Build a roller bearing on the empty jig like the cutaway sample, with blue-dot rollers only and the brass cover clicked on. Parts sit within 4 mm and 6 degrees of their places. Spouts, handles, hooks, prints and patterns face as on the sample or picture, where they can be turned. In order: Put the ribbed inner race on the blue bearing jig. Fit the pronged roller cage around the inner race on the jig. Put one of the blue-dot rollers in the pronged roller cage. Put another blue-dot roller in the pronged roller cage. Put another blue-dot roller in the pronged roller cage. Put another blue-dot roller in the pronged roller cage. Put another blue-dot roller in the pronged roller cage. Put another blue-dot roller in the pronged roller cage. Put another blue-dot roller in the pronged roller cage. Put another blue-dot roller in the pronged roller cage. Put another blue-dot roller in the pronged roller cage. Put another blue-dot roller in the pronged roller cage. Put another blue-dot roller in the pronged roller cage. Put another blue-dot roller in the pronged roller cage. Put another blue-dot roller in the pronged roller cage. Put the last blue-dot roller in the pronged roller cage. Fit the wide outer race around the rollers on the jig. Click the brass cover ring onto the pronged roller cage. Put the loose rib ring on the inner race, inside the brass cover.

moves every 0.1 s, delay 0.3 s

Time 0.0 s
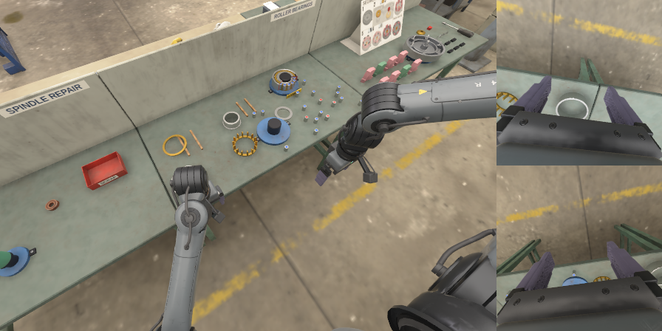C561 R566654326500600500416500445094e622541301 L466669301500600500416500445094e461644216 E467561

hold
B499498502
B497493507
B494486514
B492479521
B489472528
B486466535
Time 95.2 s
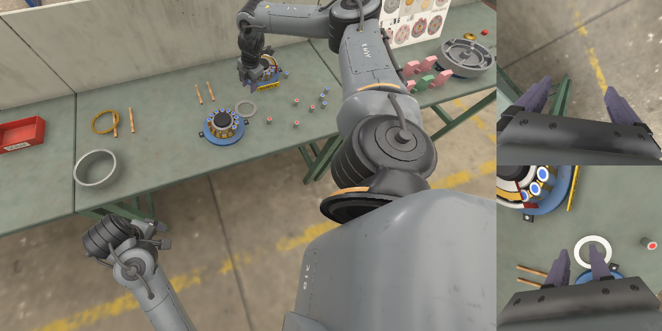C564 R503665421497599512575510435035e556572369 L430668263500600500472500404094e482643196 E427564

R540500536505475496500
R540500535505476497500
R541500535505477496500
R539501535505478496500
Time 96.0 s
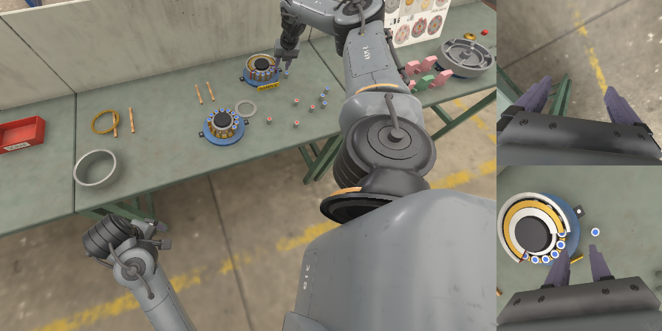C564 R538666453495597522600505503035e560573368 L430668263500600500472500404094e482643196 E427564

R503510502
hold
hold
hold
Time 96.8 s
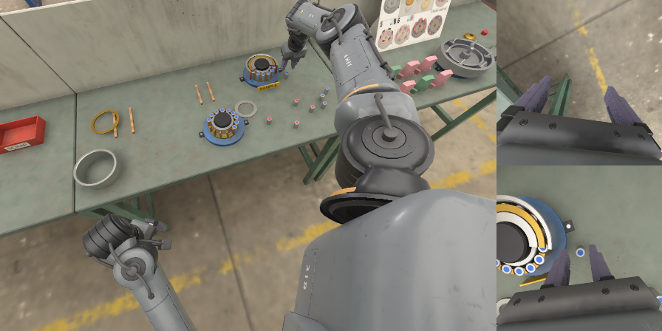C564 R544672459494597525598500521035e554578369 L430668263500600500472500404094e482643196 E427564

R500512501501499500500
R500509501
R500504500500500500500
hold
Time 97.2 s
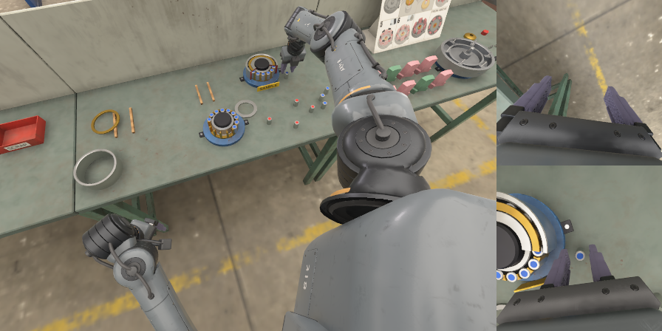C565 R545677459494597525598500521035e551581369 L430668263500600500472500404094e482643196 E427564

hold
R500500500500500500476
hold
hold
hold
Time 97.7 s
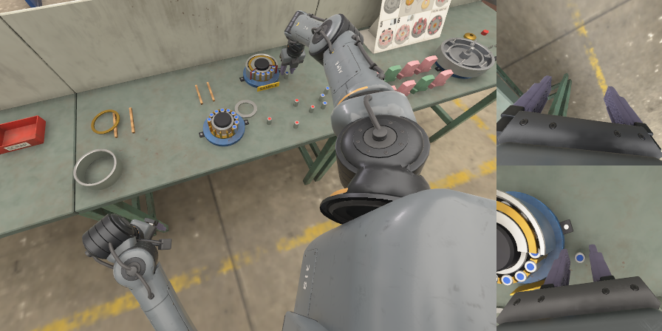C564 R544679459494597525598500522035e551583368 L430668263500600500472500404094e482643196 E427564

hold
hold
hold
hold
R500493500500500500490
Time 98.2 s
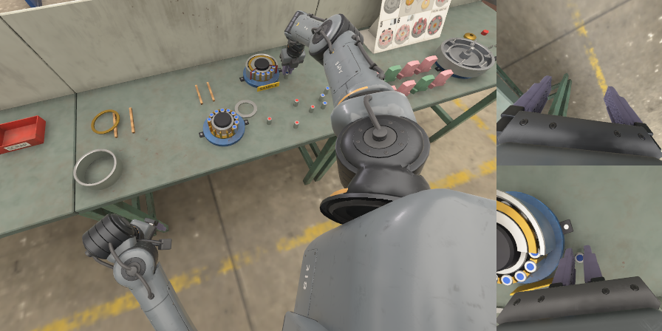C564 R544679459494597525598500522018e551583368 L430668263500600500472500404094e482643196 E427564

R500483500500501500500
R500468502500504500500
R499458500499508500500
R491459490498513500500
R481466479497516501500
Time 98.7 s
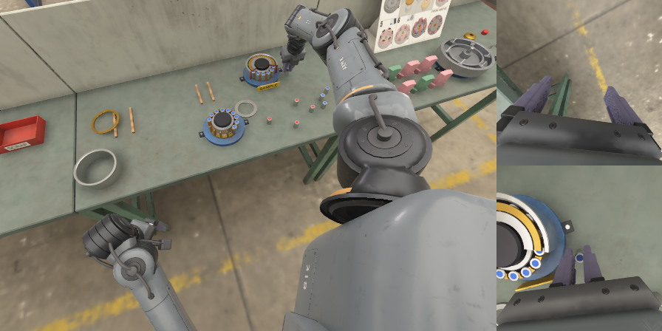C565 R544674459495597526598500520018e552580369 L430668263500600500472500404094e482643196 E427564

R471480470496516501500
R464493464497517500500
R460499462498517500500
R460500461498518500500
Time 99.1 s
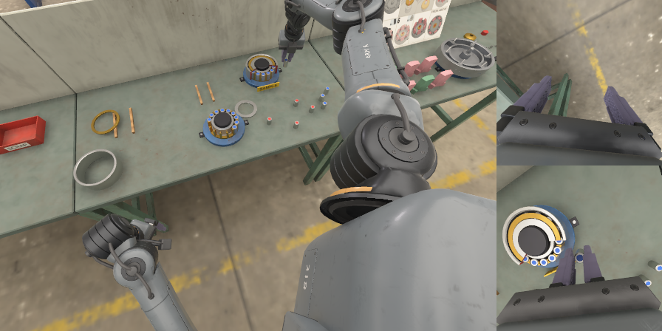C564 R539658453499597524600501500018e559572369 L430668263500600500472500404094e482643196 E427564

R461500462498518500500
R461500463499518500500
R462500464499518499500
R463500464499518499500
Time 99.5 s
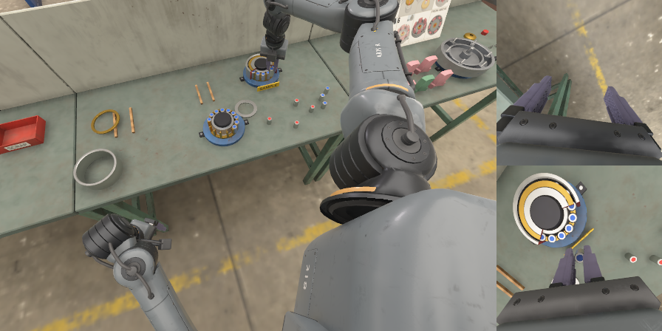C565 R522657437505598520597501474018e563571368 L430668263500600500472500404094e482643196 E427564

R463500464499518500500
R463500463500518500500e472495502 Le499500500
R462500463500519499500
R460499463500519499500
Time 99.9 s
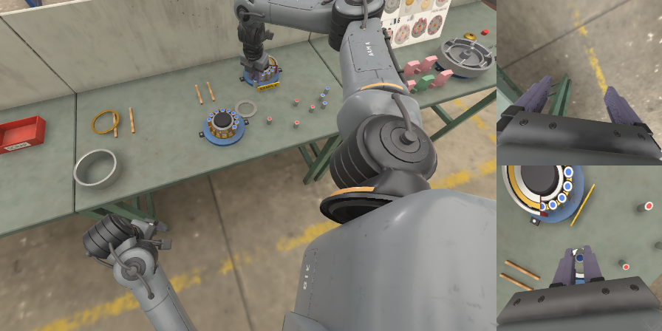C564 R505657420511598517586500449018e557571369 L430668263500600500472500404094e482643196 E427564

R462500462500518499500e461492498 Le500500501
R461500462501517499500e460488496
R461499462501516499500e457487493
R461500462501516498500e454490490
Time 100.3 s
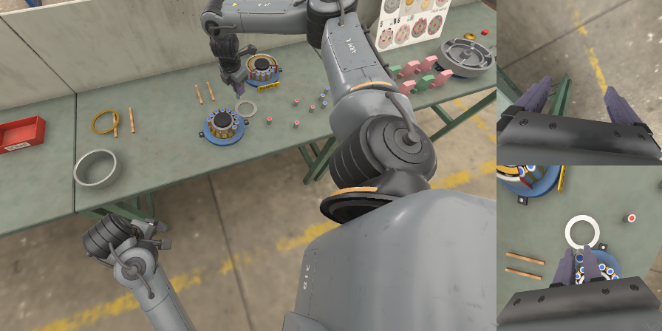C564 R488657404516598514568499427018e543569369 L430668263500600500472500404094e482643196 E427564

R462501464501515499500e454489487
R466504468501512499500e460490486
R477506477501508499500e470495488
R488507487500505500500e483501493
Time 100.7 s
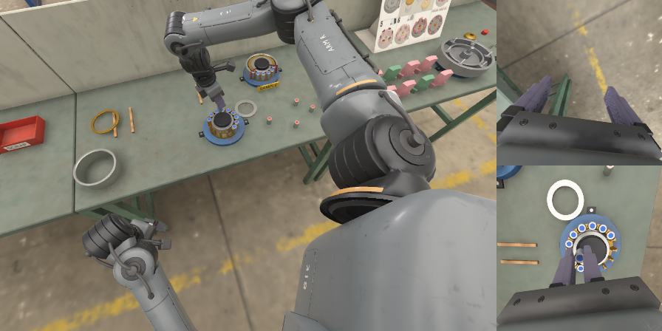C565 R471657387522597512549499413018e524563366 L430667263500600500472500404094e482643196 E427564

R495505495e493500497
R499502499500501500500e497502499
Re500501500
hold
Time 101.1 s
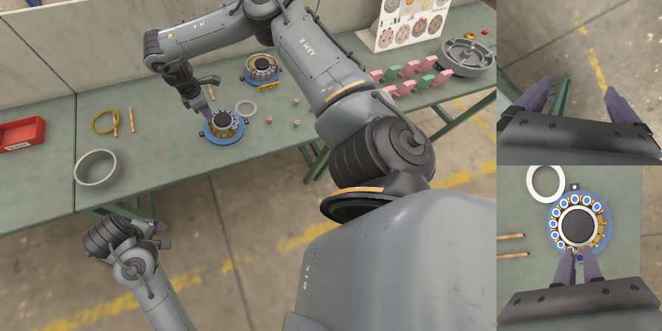C565 R463660378524597510539500408018e511561361 L430668263500600500472500404094e482643196 E427564

R500499500
hold
hold
R500504501
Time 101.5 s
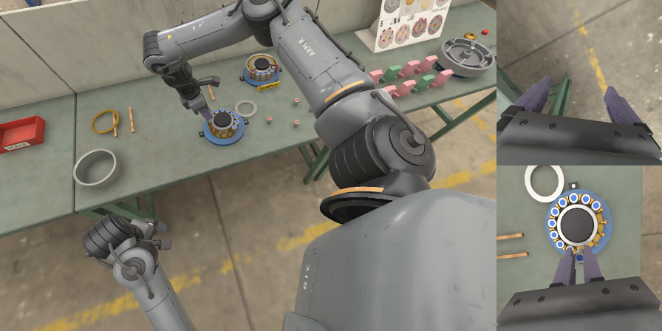C565 R463660378524597510538500408018e510561361 L430667263500600500472500404094e482643196 E427564

R500509501
R500513500
R499515500
R500515500
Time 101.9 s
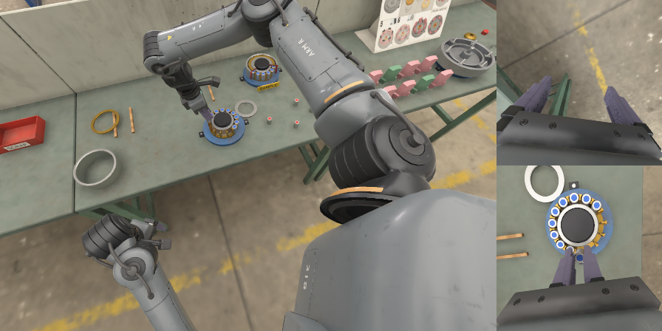C564 R463661378524597510538500408018e510561361 L430667263500600500472500404094e482643196 E427564

R500514500
R500512500
R500509500500500500518
R500505501
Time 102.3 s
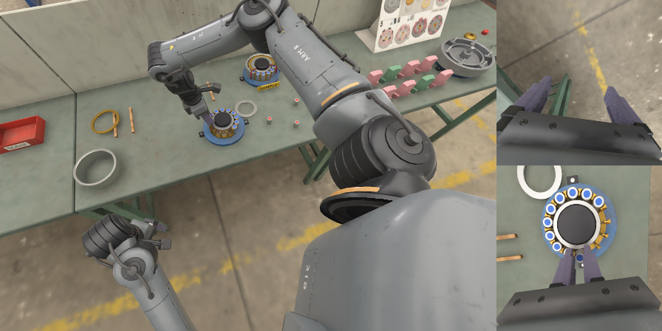C565 R463667378524597510538500408018e509565361 L430667263500600500472500404094e482643196 E427564

hold
R500500500
hold
hold
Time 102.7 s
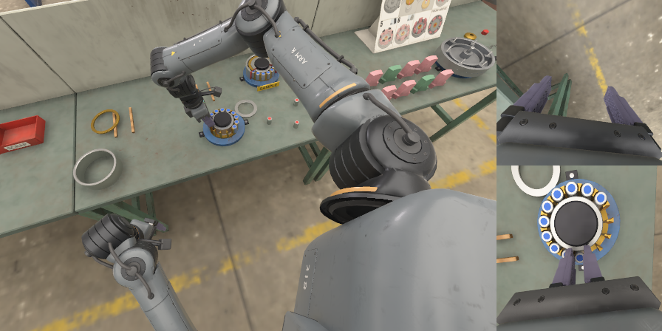C565 R463671378524597510538500408024e508567360 L430667263500600500472500404094e482643196 E427564

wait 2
R500493500
R503486501
R516486505499498501500
R532490509498496501500
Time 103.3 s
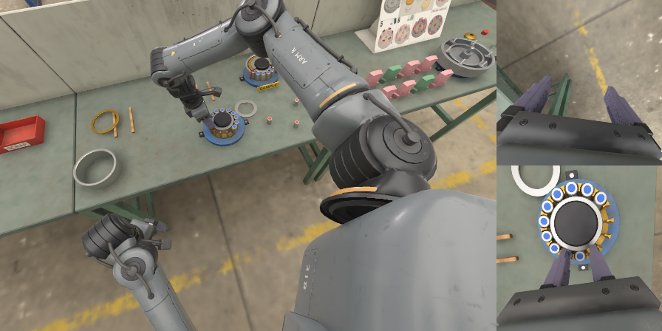C564 R462671378524597510538500408036e508567360 L430667263500600500472500404094e482643196 E427564

R545495512498495501500
R550499513498495502500e556499515
R551500513497494502500e558501511
R551500513497494502500e559507507
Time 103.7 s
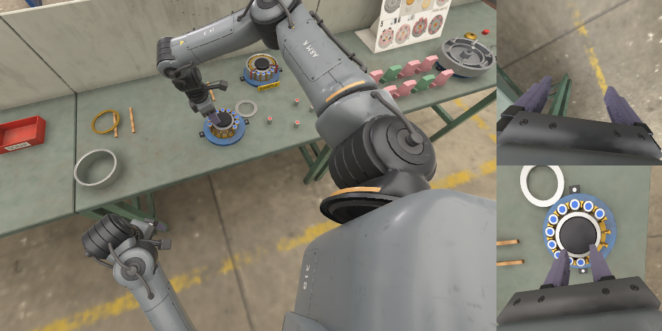C564 R470665380523597509541499409036e517564364 L430667263500600500472500404094e482643196 E427564

R552501513498494502500e562515503
R552501513498493502500e562517497
R551501513497493503500e559519492
R551500513497493503500e555515488 Le500500500
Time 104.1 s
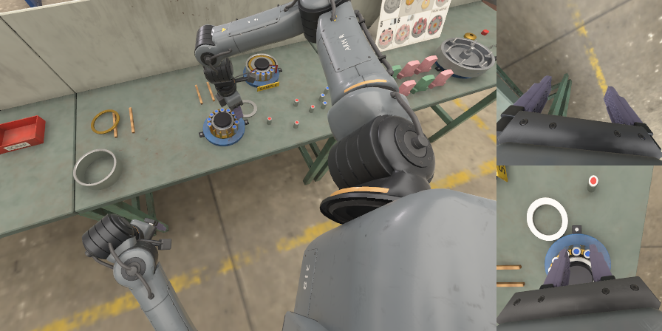C564 R492665386519598507549497413036e542566369 L430668263500600500472500404094e482643196 E427564

R552501514498493502500e550507486
R554500514498492502500e546500484
R552499514498492503500e542493483
R551500514498493503500e536485483
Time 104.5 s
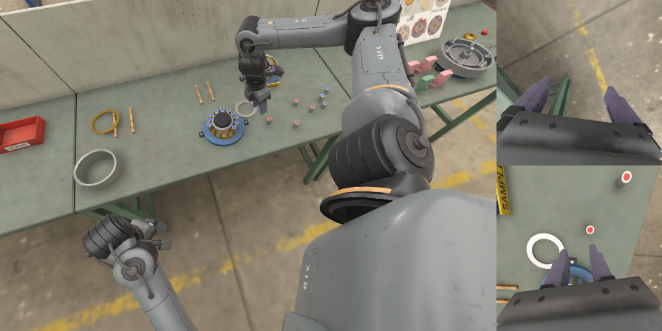C564 R514665392514599505558496419036e569573366 L430668263500600500472500404094e482643196 E427564

R551500514499493503500e530480483 Le500499500
R551500514499493503500
R552500514498493502500
R551500513498493503500
